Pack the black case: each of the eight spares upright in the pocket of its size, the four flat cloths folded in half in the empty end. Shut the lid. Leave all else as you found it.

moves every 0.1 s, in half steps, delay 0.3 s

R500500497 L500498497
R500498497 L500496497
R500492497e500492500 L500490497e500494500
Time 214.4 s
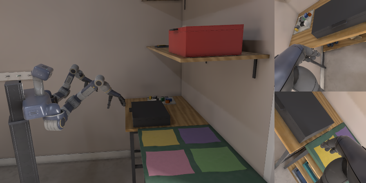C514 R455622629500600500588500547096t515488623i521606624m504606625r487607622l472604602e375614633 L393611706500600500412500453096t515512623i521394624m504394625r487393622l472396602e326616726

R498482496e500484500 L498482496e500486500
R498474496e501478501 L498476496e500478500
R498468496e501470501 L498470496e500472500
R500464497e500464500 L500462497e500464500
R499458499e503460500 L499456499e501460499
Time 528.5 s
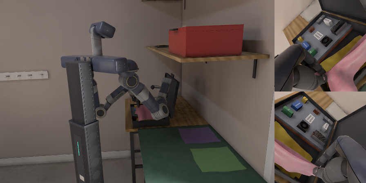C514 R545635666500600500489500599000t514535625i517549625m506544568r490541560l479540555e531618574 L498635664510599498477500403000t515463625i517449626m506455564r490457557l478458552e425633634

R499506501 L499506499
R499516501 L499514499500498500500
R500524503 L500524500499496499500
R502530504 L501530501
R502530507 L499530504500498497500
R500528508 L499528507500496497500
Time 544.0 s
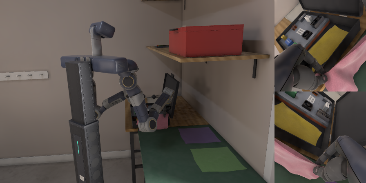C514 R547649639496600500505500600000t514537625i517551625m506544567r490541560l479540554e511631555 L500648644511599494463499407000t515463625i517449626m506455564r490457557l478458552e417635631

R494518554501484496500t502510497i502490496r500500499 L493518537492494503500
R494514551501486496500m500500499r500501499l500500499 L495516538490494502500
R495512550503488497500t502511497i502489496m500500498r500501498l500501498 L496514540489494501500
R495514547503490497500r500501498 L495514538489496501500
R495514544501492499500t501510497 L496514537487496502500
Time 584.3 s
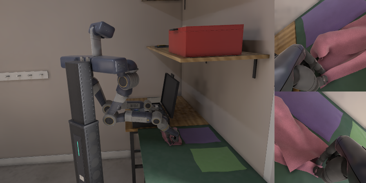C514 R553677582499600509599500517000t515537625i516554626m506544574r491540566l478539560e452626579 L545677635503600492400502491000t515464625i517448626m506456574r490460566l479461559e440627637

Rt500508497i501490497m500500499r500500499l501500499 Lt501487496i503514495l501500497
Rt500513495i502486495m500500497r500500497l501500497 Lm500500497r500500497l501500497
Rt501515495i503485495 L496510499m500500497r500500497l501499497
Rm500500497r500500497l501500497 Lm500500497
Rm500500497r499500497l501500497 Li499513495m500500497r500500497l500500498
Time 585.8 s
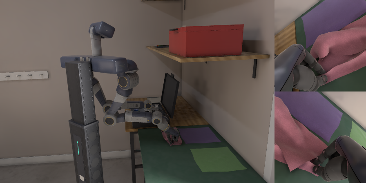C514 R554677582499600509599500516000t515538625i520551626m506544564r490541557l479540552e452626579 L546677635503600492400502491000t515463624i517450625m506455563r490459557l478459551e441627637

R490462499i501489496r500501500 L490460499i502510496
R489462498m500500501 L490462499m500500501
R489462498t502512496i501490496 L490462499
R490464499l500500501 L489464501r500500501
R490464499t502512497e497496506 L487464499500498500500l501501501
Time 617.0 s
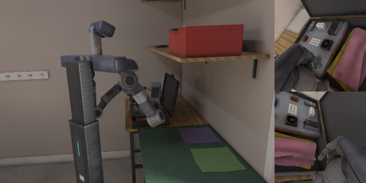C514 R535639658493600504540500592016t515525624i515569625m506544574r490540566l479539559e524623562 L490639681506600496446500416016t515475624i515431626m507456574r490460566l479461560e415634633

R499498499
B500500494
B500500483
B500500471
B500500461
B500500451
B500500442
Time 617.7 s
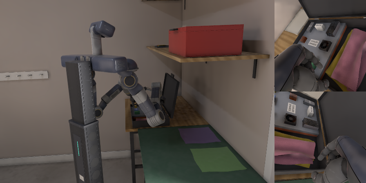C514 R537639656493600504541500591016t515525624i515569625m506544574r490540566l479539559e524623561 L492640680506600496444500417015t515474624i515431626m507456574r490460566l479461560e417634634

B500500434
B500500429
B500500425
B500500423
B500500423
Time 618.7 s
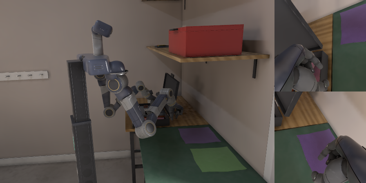C514 R561639598495600507579500561016t515525624i515569625m506544574r490540566l479539559e504623520 L532640640503600493412500453015t515474624i515431626m507456574r490460566l479461560e444634635

B500500459
B500500470
B500500481
hold
hold
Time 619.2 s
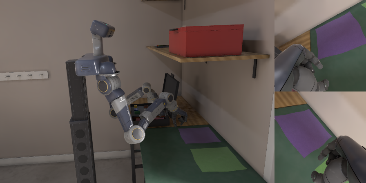C514 R562639570497600508590500543016t515525624i515569625m506544574r490540566l479539559e490623506 L543639617502600493404500473015t515474624i515431626m507456574r490460566l479461560e456634631

hold
hold
hold
R506500505501502501500 L510500507
R516500512504506501500 L526500516503502500500
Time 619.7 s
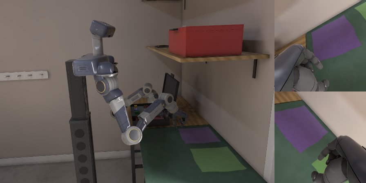C514 R561639566497600508592500540016t515525624i515569625m506544574r490540566l479539559e488623504 L544640614501600493403500476015t515474624i515431626m507456574r490460566l479461560e457634630

R528502517504510501500 L544502526506504500500
R536504519506512503500 L555502531506504500500
R541502521506512503500 L560502535504504501500
R541500523507512501500 L561502534503506500500
R541500523507512501500 L561500531504506498500
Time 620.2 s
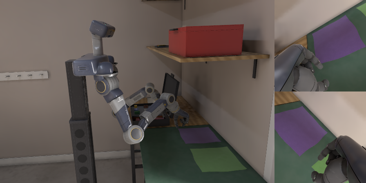C514 R565640568496599510593500536016t515525624i515569625m506544574r490540566l479539559e491622505 L550640617501600495403500478015t515474624i515431626m507456574r490460566l479461560e461633629

R542500522504512501500 L560500530504506498500
R542500522503510500500 L561500528501506499500
R544500523501510499500 L564500528501508499500
R546498523501510499500 L562498527501508499500
R548498522501508499500e541470521 L562498524501508499500
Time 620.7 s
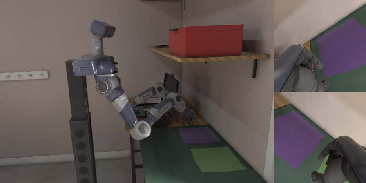C514 R577641574495599516597501525016t515525624i515569625m506544574r490540566l479539559e500618509 L567641626500600499402500483015t515474624i515431626m507456574r490460566l479461560e475629629

R548498522500508500500 L562498524501508499500
R548498522500508500500 L563498522500508497500
R551498522501508499500 L563498522499506499500
R550498519500508497500 L563498522500506500500
R546498518499506499500 L558498520501506499500
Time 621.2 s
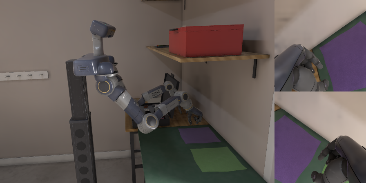C514 R591641580496599517599501517016t515525624i515569625m506544574r490540566l479539559e510611515 L585641633500600500400500490015t515474624i515431626m507456574r490460566l479461560e488622630

R540498515500504500500 L549498515500504497500
R530498511501504499500 L536498511500504497500
R519498506 L523496507
R509496502 L510496504
R500498500
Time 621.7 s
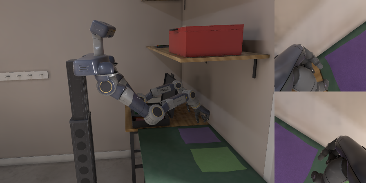C514 R604641586497598517599501511016t515525624i515569625m506544574r490540566l479539559e518602524 L602641638500600499400500496015t515474624i515431626m507456574r490460566l479461560e501612633

hold
hold
hold
hold
L497500497
R497500497
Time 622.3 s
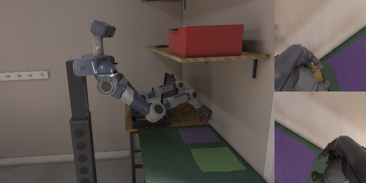C514 R607641587498598517599500510016t515525624i515569625m506544574r490540566l479539559e520601527 L606641639501600499400501497015t515474624i515431626m507456574r490460566l479461560e504609634

hold
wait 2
R497502500 L499502499
R497514500e506508503 L499514499e504510498
R497530500e506526503 L497530500e504528498
R499544499e503538503 L497544500e503538500
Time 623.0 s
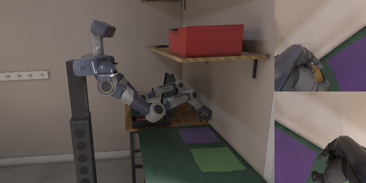C514 R607641587498598518599500510016t515525624i515569625m506544574r490540566l479539559e520601526 L606641639501600499400501497015t515474624i515431626m507456574r490460566l479461560e504609634

R499548499e500540506 L499548499e501538501
R497542500e500538506 L497542500e501536501
R497538500e502536504 L497538500e504534501
R497536500e503534503 L497534500e504534501
R496534499e503534503 L497534500e504534501
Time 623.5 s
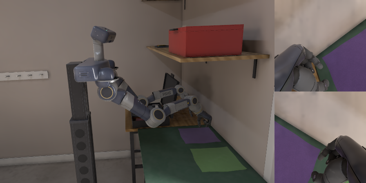C514 R607652587498598517599500510016t515525624i515569625m506544574r490540566l479539559e520608526 L606652639501600499400501497015t515474624i515431626m507456574r490460566l479461560e504617634

R499532499e503534503 L497532500e504534501
R499524499e504532504 L497524500e507532501
R497510500e504518504 Le507516501
hold
hold
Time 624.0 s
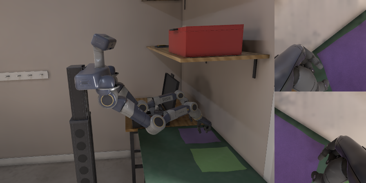C514 R607662587498598517599500510016t515525624i515569625m506544574r490540566l479539559e520619526 L606662639501600499400501497015t515474624i515431626m507456574r490460566l479461560e503628634

hold
hold
R497506500 L499510499
R497514500 L497518500
R496524502 L497526500
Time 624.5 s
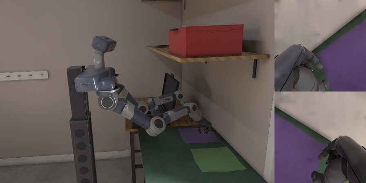C514 R607662587498598517599500510016t515525624i515569625m506544574r490540566l479539559e520621526 L606662639501600499400501497015t515474624i515431626m507456574r490460566l479461560e504630634

R496532502 L497532500500500500500
R496536502 L496536502
R497536500 L497534503
R497532500 L496532502
R497528500 L497528500
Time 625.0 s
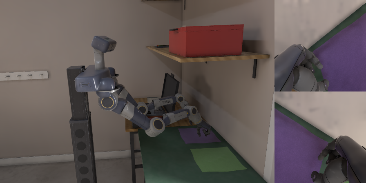C514 R607668587498598517599500510016t515525624i515569625m506544574r490540566l479539559e519623527 L606669639501600499400501497015t515474624i515431626m507456574r490460566l479461560e503631634

R497520500 L497520500
R499512501 L497512500500500500500
L497506500
R497500500
Li500500499
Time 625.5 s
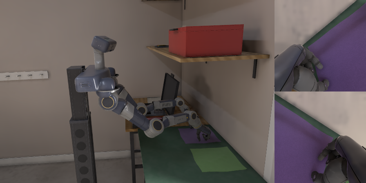C514 R607676587498598517599500510016t515525624i515569625m506544574r490540566l479539559e518625529 L606676640501600499400501497015t515474624i515431626m507456574r490460566l479461560e502633634

Li500501499
hold
R497500500 L497502500i500501500
L499506499t500497500i500502500l500500499
R497502500 L497508500t501494499i501504499m500500497r500500497l500500497
L497510500i501504499
R500504500 L497512500i500504499m500500497r500500497
Rt500503500i500497500 Lm500500497r500500497l501499498
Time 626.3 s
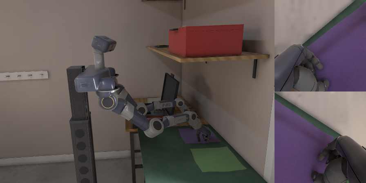C514 R607677588498598517599500510016t515525624i515569625m506544574r490540566l479539559e517625529 L606677640501600499400501497015t515474624i515432625m507456574r490460566l479461560e502633635

R499504499499502501500t501505499i501494499m500500497r500500497l500500498 Lm500500497l501499498
Rt501505499 Li500499500m500500497r500499498l500499498
R497506500t500504499i500495499m500500497r500500497l501500497 Lt500500501i500498501m500500499
Rt500501500i500499500m500500497r500500497 Lr500499500
Rt500499500i500501500r500501498l500501498 Li500498501m500500502l500501501
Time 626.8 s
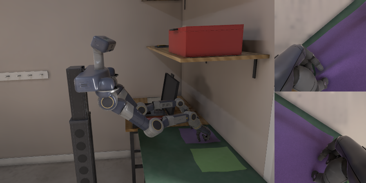C514 R607677588498598517600500510013t515527624i515567625m507543573r490540565l479539559e518625530 L605677640501600499400501497008t515470623i516437624m507456569r490460561l479460556e502632635

R499504499t500499501m500500499r500501499l500501499 Lr500500502
Rm500500501r500501501l500500501 Lm500500503l501501502
Rt499498501 Lr500500502
Rt499500500i500499500m500500502r500500502 Lt500499500i499501500l501500502
Rt500504499i500495499m499500500r500500501 Lt500494499i500506499l500499500
Rt500508498i501491498m500500497r500500497l500501498 Lt501490497i501510497m500500497r500500497l500499498
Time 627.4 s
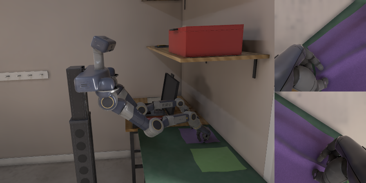C514 R607677588498598517600500509008t516530624i516564624m507544569r490541561l479540556e518625530 L606677640501600499400501497009t515470624i516435625m507456570r490460562l478461556e502632635

Rt500508498i501492498r500500497 Lt501489497
Rt500506499i501494499m500500497l501501498 Li501506498m500500497l500500498
Rt500504499i500496499m500500497r500501497l501501498 Li500502500m500500497r500500497l500499498
Rm500500497l500501498 Lm500500497l500499498
R497502500t500503500i500497500l500500498 L496508499i500502500m500500497r500499497l500499498
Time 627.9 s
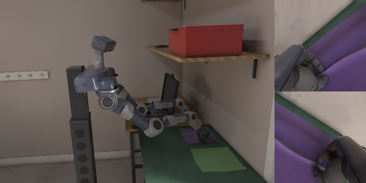C514 R607677588498599517600501509000t516537622i517557623m507543568r490541561l478540555e518625530 L606677640501600499400501497000t515462622i516444623m507456569r490459561l479460555e502632635

Rm500501498r500501498l500500498 Lt500497500m500500497l500499498
R500504500 L496510499i500502500m500499498l500499498
Rt500505499i501495499 Lt500496499i500503499r499499499
Rm500501499r499501499
Lt501496499i501504499r499499499
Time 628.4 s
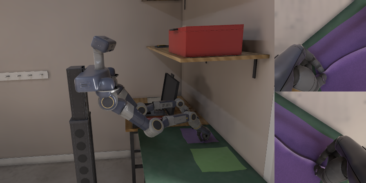C514 R607677588498599517600500509000t516540622i517555623m507544564r490542558l478541552e518625530 L606677640501600499400501497000t516460622i517445623m507456564r490459557l478459552e502633635

Rt500506498i501494498 Lr500499499
R497504500
hold
Lt500495499
hold
Li500504499
Li500505499
hold
Lt501494498
Li501505498
hold
R497500500 L496508499
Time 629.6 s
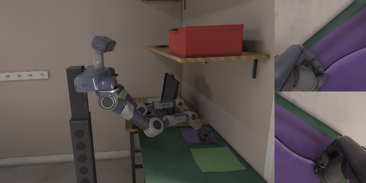C514 R607677588498599517600500509000t516540623i517554624m507545563r490543556l478541551e518625530 L606677640501600499400501497000t515460623i517446624m507455563r490457556l478458551e502632635

R497492500 L496500499
R499482499 L496490499
R499474499 L496480499
R496470499 L496472499
R494470500 L496470499500500500500
R494472500 L497470500
R496474499 L497474500
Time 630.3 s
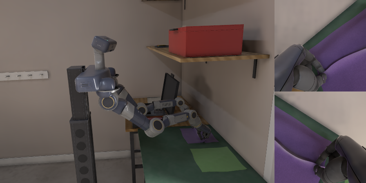C514 R607674588498599517600501509000t516539623i517554624m507545563r490543556l478541551e518624529 L605675640500600499400500497000t516460623i517445624m507455563r490457556l478458551e502633634

R496478499 L496476499500500503500
R494480500 L496480499
R494484500 L496482499
R496488499 L494488500
L497492500
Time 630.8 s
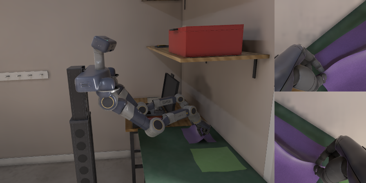C514 R606667588498599517600501509000t516539623i517554624m507545563r490543556l478541551e519624528 L605668639499600499400499497000t516460623i517445624m507455563r490457556l478458551e503632634

hold
hold
L497500500
hold
R497496500 L497496500
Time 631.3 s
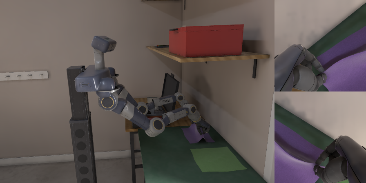C514 R606665588498599517600501509000t516539623i517554624m507545563r490543556l478541551e519623527 L605666639499600499400499497000t516460623i517445624m507455563r490457556l478458551e503631634

R499486499e503486500 L499486499e503486500
R499470499e503468500 L499472499e503468500
R499456499e501456501 L497456500e503456500
R497448500e503454503 L496448499e504452501
R496450499e503456503 L496450499e504454501
R497456500e501456501 L497456500e504454501
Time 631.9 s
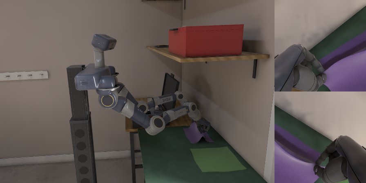C514 R606661588498599517600500509000t516539623i517554624m507545563r490543556l478541551e519620527 L605662639499600499400499497000t516460623i517445624m507455563r490457556l478458551e503628634

R497458500e501456501 L497458500e504454501
R497458500e502456504 L499458499e504454501
R497462500e500458503 L497462500e503456500
R497476500e499464504 L497474500e500460500
hold
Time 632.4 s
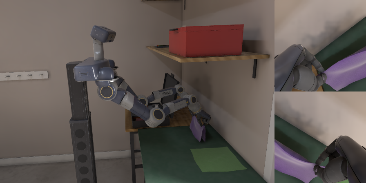C514 R606648588498599517600500509000t516539623i517554624m507545563r490543556l478541551e519608527 L605649639499600499400499497000t516460623i517445624m507455563r490457556l478458551e503617634

R499498499
hold
hold
hold
R496496499
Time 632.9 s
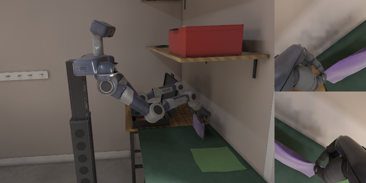C514 R606644588498599517600501509000t516539623i517554624m507545563r490543556l478541551e519602527 L605645639499600499400499497000t516460623i517445624m507455563r490457556l478458551e503610634

hold
L497496500
R490492496 L491488498
R481484494 L480478495
R468472490 L467468492
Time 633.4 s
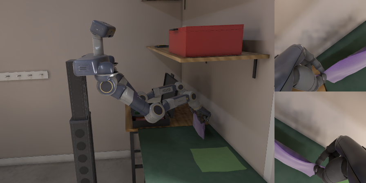C514 R606644588498599517600500509000t516539623i517554624m507545563r490543556l478541551e519602527 L605645639499600499400499497000t516460623i517445624m507455563r490457556l478458551e503610634

R458464484 L458460486
R455464481 L455464484
R455474481 L454474482
R457482482500498500500 L455482481
R458486481 L455486481
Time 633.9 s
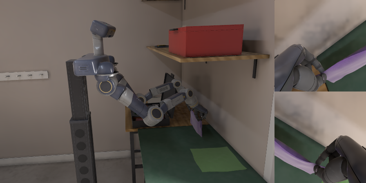C514 R599638585498599517600500509000t516539623i517554624m507545563r490543556l478541551e516605523 L598638637500600499400500497000t516460623i517445624m507455563r490457556l478458551e500613633

R458488478499496501500 L455488481500498500500
R458488478497496500500 L452488478
R461490478499494499500e482512475 L451488477499496501500
R464490478499494499500 L452488475497496500500
R465490476497494500500 L452490473499496499500
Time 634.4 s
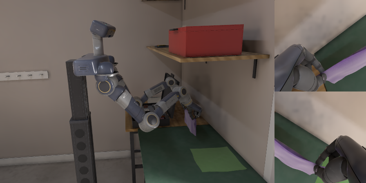C514 R588634580498599517599500511000t516539623i517554624m507545563r490543556l478541551e510611516 L586634632500600499400500496000t516460623i517445624m507455563r490457556l478458551e493619631

R463492475497492500500 L451492474500494500500
R465492473499490499500 L449492473500494500500
R468492473499490499500 L448492471499494499500
R468492473497490497500 L448492471499492499500
R468494473496488499500 L447494469499492499500
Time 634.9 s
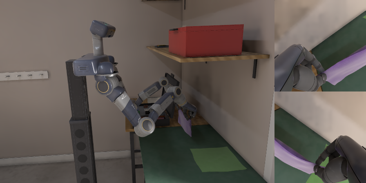C514 R578631573498599515598499517000t516539623i517554624m507545563r490543556l478541551e504615510 L572631625500600498400500492000t516460623i517445624m507455563r490457556l478458551e484625629

R469494472496486499500 L447494466499492499500
R470494470497486497500 L447494466499492499500
R472494469497486497500 L446496464499490499500
R473496470497484497500e476506479 L444496463499490499500
R473496470496484496500 L444496460499490499500
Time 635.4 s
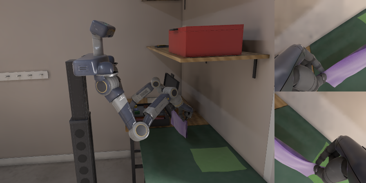C514 R570630565499599512596497528000t516539623i517554624m507545563r490543556l478541551e497619505 L559629616503600497401502484000t516460623i517445624m507455563r490457556l478458551e475629627

R473496470496484496500 L446498459500490497500
R475498472497484497500 L449498461500490497500
R479498473497486497500 L456498465499490499500
R483500480497488497500 L465500473499492499500
R488500486499492499500 L475500480500494500500
